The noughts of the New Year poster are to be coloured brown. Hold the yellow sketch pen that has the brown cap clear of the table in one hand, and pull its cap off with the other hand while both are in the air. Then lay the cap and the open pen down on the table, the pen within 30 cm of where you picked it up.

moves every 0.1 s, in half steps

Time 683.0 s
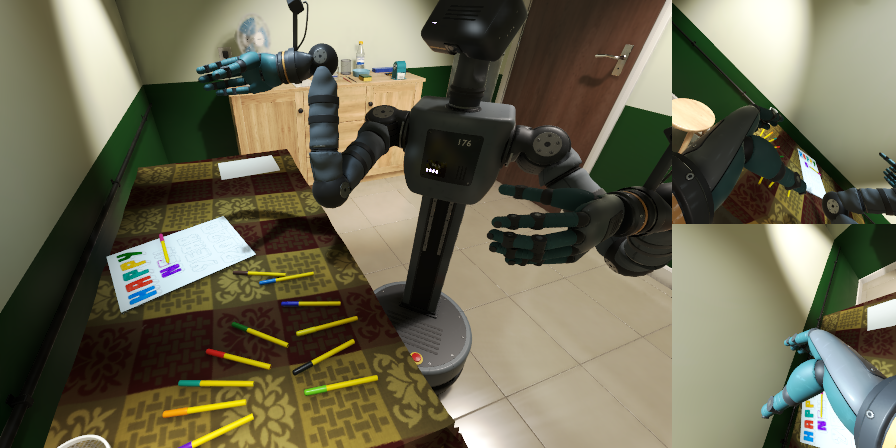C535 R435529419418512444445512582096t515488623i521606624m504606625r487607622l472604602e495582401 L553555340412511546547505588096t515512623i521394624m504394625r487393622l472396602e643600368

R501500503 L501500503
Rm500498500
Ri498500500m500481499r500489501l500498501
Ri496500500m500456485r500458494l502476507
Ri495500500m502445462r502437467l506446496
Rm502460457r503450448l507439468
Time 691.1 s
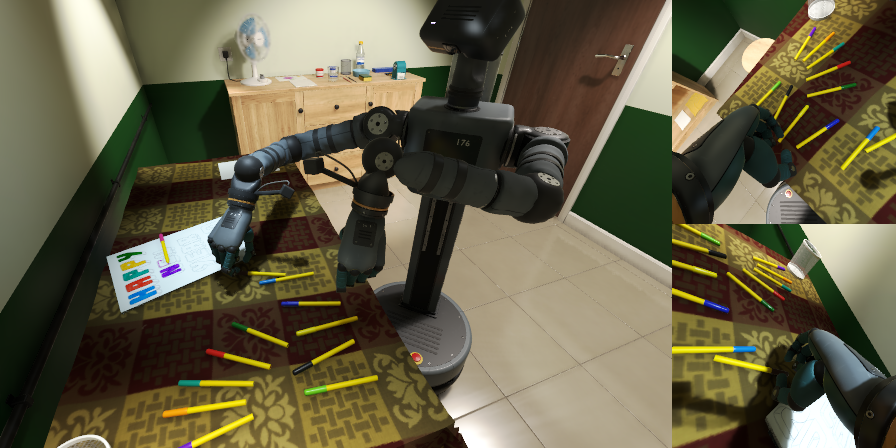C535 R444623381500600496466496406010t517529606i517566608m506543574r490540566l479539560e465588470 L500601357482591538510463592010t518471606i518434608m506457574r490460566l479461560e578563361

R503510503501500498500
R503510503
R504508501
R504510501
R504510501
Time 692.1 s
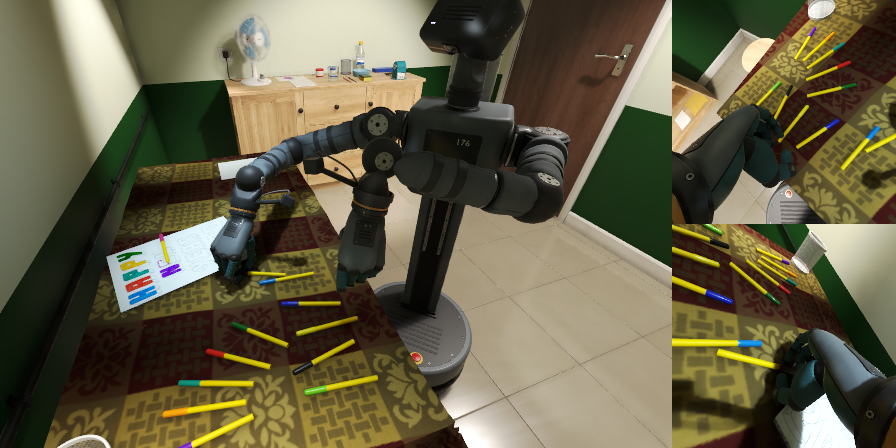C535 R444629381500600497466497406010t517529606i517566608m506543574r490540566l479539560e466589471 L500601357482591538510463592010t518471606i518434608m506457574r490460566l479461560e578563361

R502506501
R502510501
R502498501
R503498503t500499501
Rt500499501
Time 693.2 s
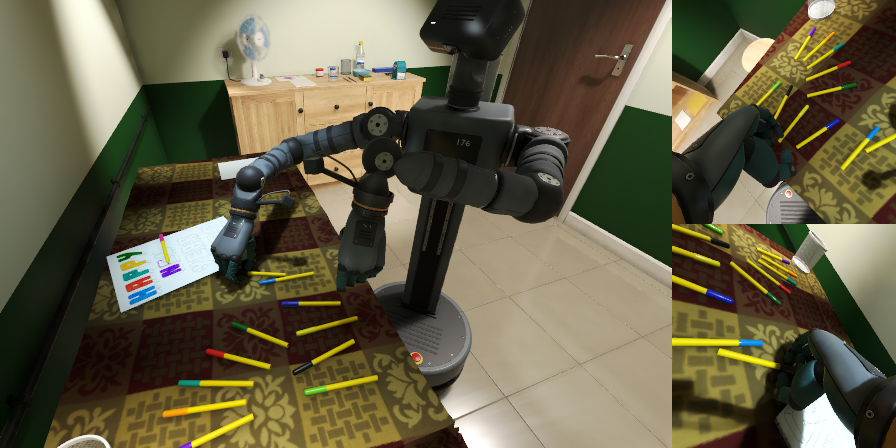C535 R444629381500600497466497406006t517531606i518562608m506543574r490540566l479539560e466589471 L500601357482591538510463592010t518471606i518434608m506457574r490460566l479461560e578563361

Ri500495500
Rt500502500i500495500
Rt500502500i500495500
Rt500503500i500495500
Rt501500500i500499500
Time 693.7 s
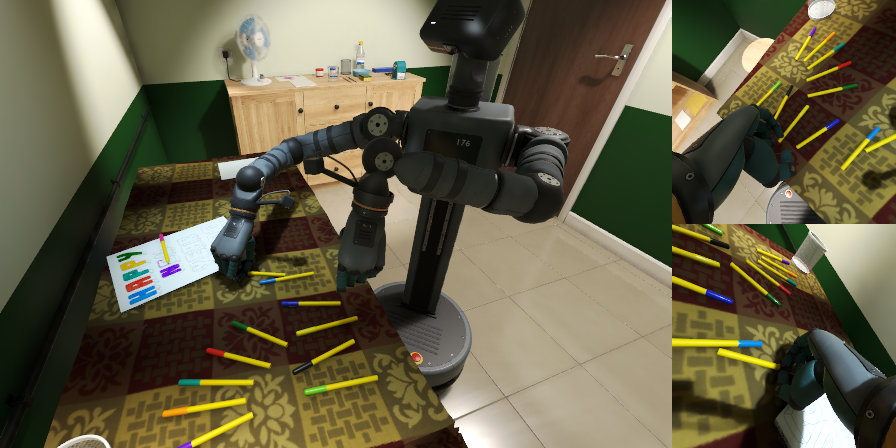C535 R444629381500600497466497406000t517535607i518557608m506543574r490540566l479539560e466589471 L500601357482591538510463592010t518471606i518434608m506457574r490460566l479461560e578563361

Rt501501499i501497498r500500499l500500499
Rt501503498i501495497m500500497r500500497l500500497
Rl501500497
Rm500500497r500500497
Rt500503499m500500497r500500497l501501498
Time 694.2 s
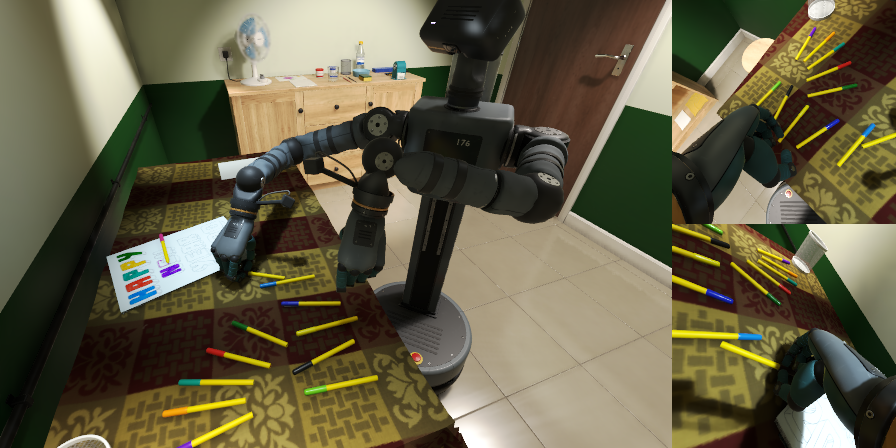C535 R444629381501600497466497406000t518535606i519555607m506543571r490540563l479539557e466589471 L500601357482591538510463592010t518471606i518434608m506457574r490460566l479461560e578563361

Rm500500497l500500498
Rm500500497r500500497l500500498
Rm500500497r500500497l500500498
Rt500504498i501496498m500500497r500501498l500501498
R502494501t500507497i501493497m500501498
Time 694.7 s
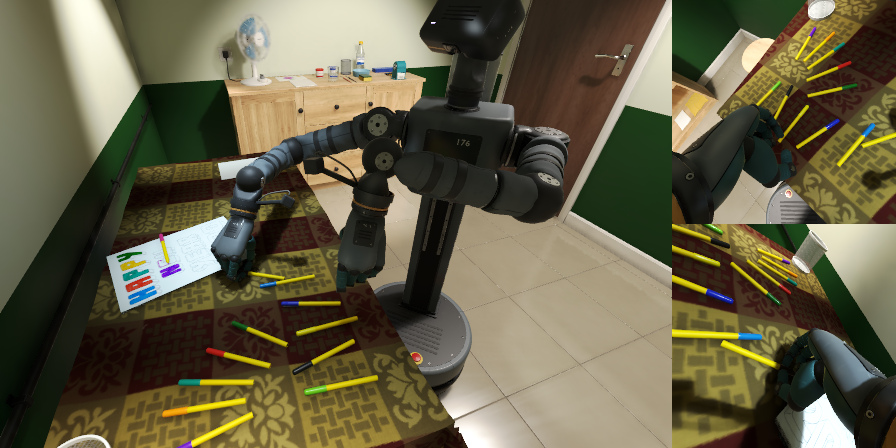C535 R444629381500600497466497406000t518535606i519555607m507544566r490540559l479540553e466589471 L500601357482591538510463592010t518471606i518434608m506457574r490460566l479461560e578563361

R502490501t501510495i502490495m500501498r500501499l500501499
R502482501m500501498r500501498l500501498
R504474501
R506462502497500501500t501510495
R509450499m500500499r499501499
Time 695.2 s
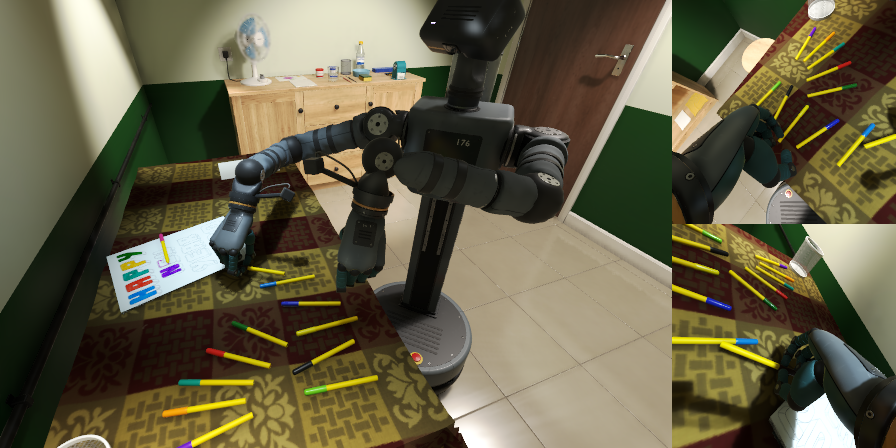C535 R445625381500600497466497406000t518536606i520554608m507545564r490542557l478542551e466588471 L500601357482591538510463592010t518471606i518434608m506457574r490460566l479461560e578563361

R525446488490496503500
R552452473481494506500
R569466465473492510500
R578478457469492510500
R578484457470492509500
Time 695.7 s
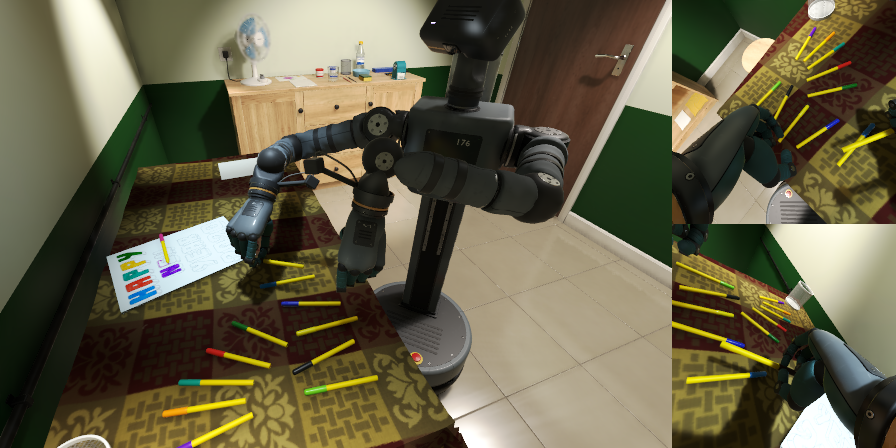C535 R458613373494597477472477407000t518536606i520555608m507545563r490542556l478542551e466588471 L500601357482591538510463592010t518471606i518434608m506457574r490460566l479461560e578563361

R576486458471492509500
R566490463474492508500
R554492472478494507500
R541492478484496505500
R531494485489496502500
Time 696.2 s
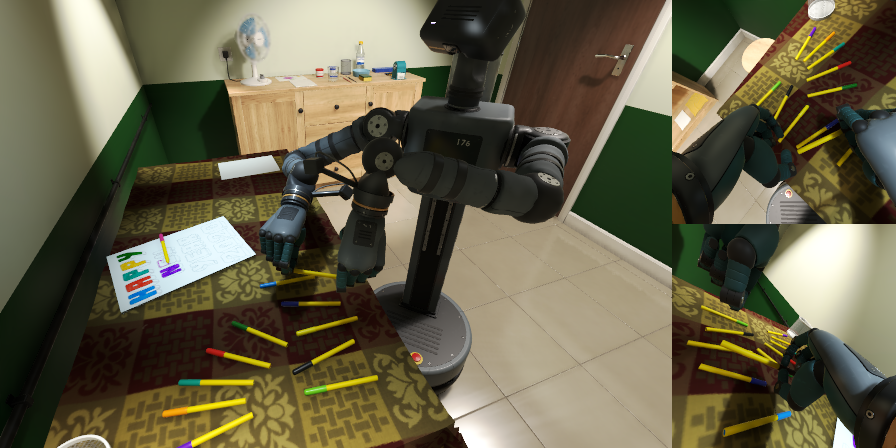C535 R474609363490589456480455413000t518536606i520555608m507545563r490542556l478542551e470598467 L500601357482591538510463592010t518471606i518434608m506457574r490460566l479461560e578563361

R517498493
R507500498497498501500
hold
hold
L498512506e499498502
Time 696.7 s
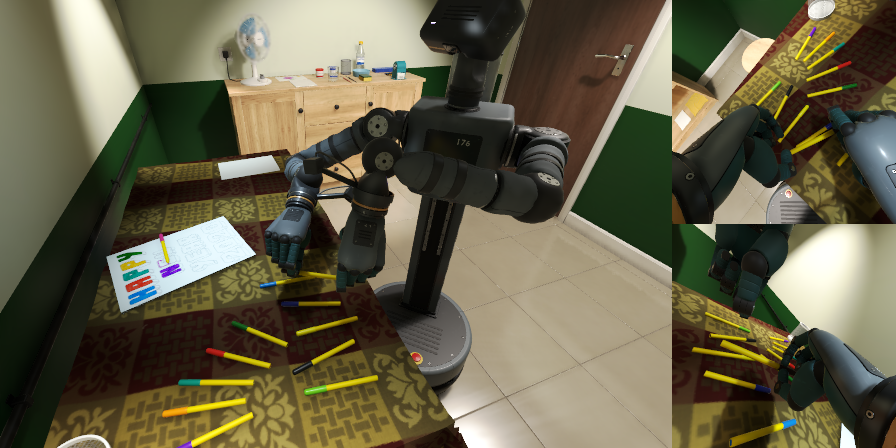C535 R476609361490588453482452414000t518536606i520555608m507545563r490542556l478542551e470600467 L500601357482591538510463592010t518471606i518434608m506457574r490460566l479461560e578563361

L492524510499502502500e492498504
L492524512e494498504
L494522513e494500504
L496520511e497502503
R504498501 L499520510e495502502
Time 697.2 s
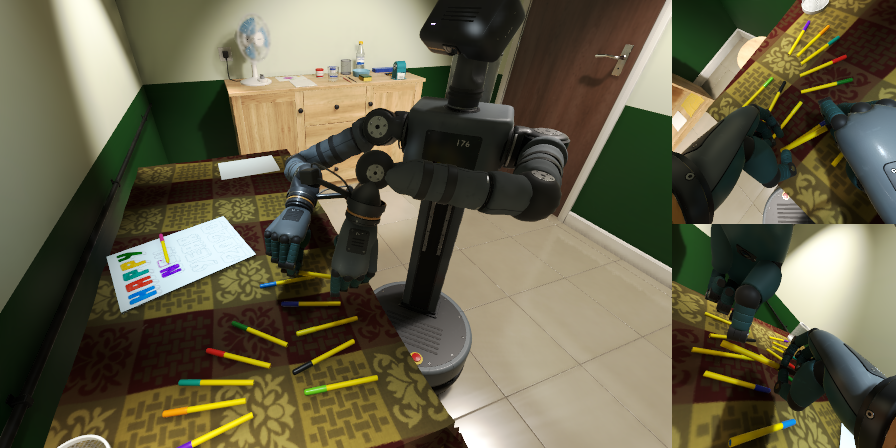C535 R476609361490588453482452414000t518536606i520555608m507545563r490542556l478542551e470600467 L497608360482591538511463592010t518471606i518434608m506457574r490460566l479461560e577563361

L499518508e499502502
L499516508e497500503
L500512506e497498503
L501506504e497494503
hold
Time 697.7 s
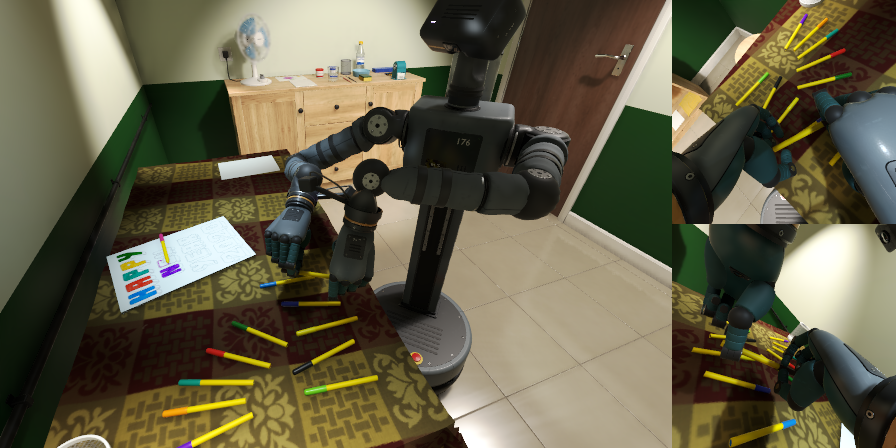C535 R476609361490588453482452414000t518536606i520555608m507545563r490542556l478542551e470600467 L497612361482591538511463592010t518471606i518434608m506457574r490460566l479461560e576562362

hold
hold
hold
Lt500495500i500505500
hold
Li501505500
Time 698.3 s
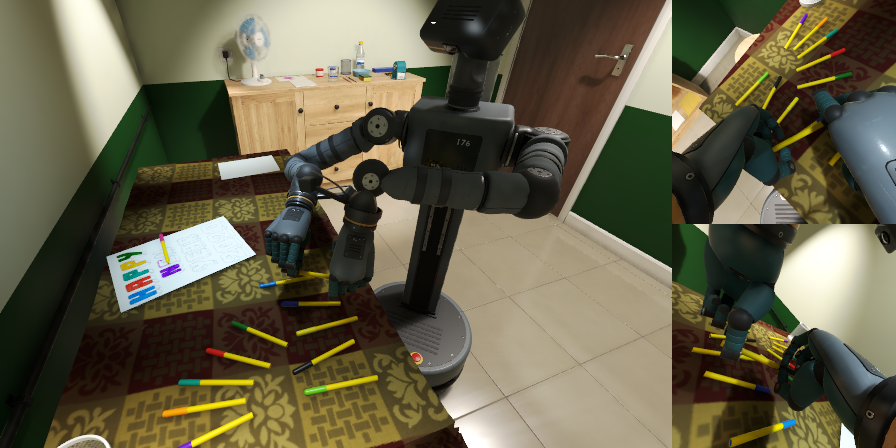C535 R476609361490588453482452414000t518536606i520555608m507545563r490542556l478542551e470600467 L497612362482591538511463592004t518467606i518439608m506457574r490460566l479461560e576562362

Li501505500
Lt500499500i501505500
Lt500499500i500505500
Lt500497500i500505500
Lt500497500i500505500
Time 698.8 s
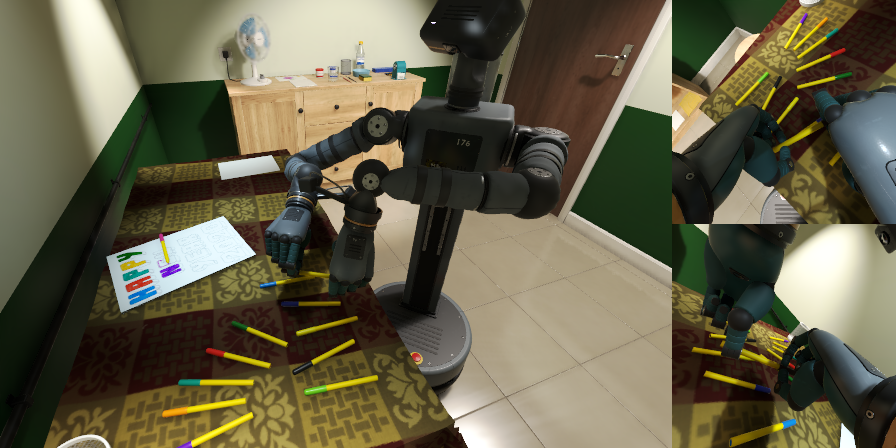C535 R476609361490588453482452414000t518536606i520555608m507545563r490542556l478542551e470600467 L497612362482591538511463592000t517465607i519445609m506457574r490460566l479461560e576562362

Lt500500499i500502499
Lt501496497i501505496m500500498r500500498l500500498
Lt501492495i502508494m500500497r500500497
Lt501491495m500500497r500500497l501500497
Lt501490495i502509495m500500497r500500497
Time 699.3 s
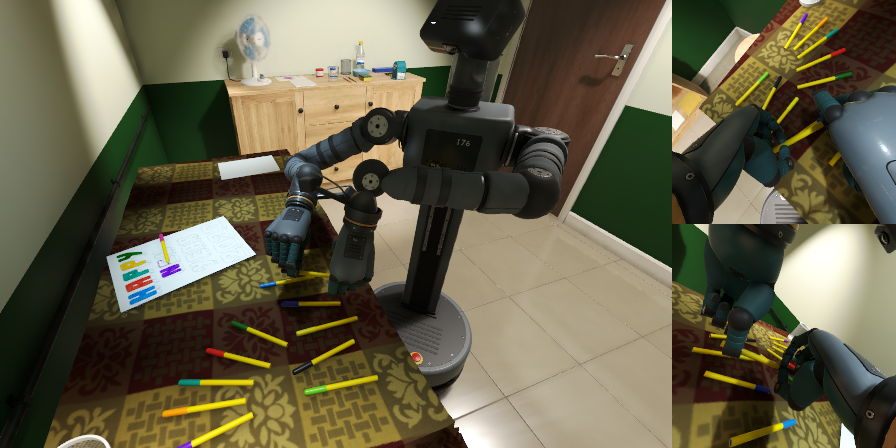C535 R476609361490588453482452414000t518536606i520555608m507545563r490542556l478542551e470600467 L497612362482591538511463592000t518464605i520446607m506457571r490460563l479461557e576562362

Lm500500497r500500497l501499497
Lt501491496m500500497r500500497
Lm500500497r500500497l500500498
Lm500500497r500499497l500500498
Lt500495498i498506497m500500499r500500499l500500499
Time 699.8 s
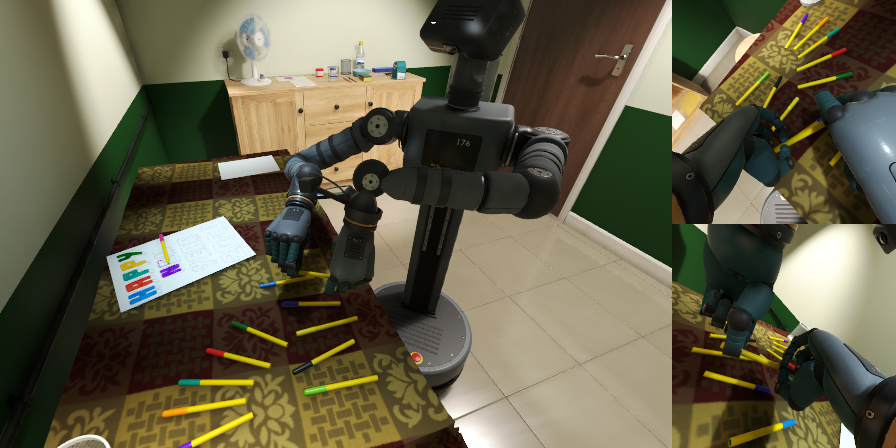C535 R476609361490588453482452414000t517536606i520555608m507545563r490542556l478542551e470600467 L497612361482591538511463592000t519464606i522446608m506457566r490460559l479460553e576562362

Lt500500499i500501500m500500502r500500502l500500501
Lt500501500i500499500r500500502
Lt500502500i501498500
Lt500502501i501497500
Lt500503500i501496500
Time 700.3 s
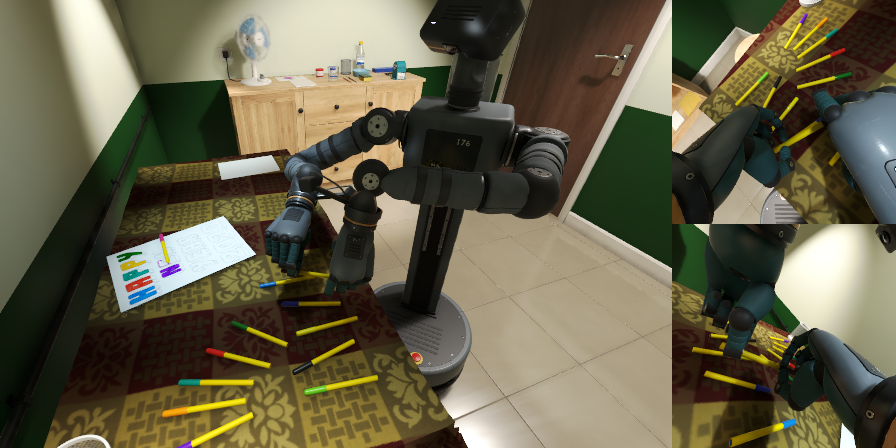C535 R476609361490588453482452414000t517536606i520555608m507545563r490542556l478542551e470600467 L496612362482590538511463592001t518466606i522443608m506457569r490460561l478460555e576562362

Lt500505501i499492500m500500503r500500502l500500502
Lt500503500i498494500m500500504
Li497496499m500500504r500500502l500500503
Li497499500m500500503r500500502
L502502501t499500500r500500502
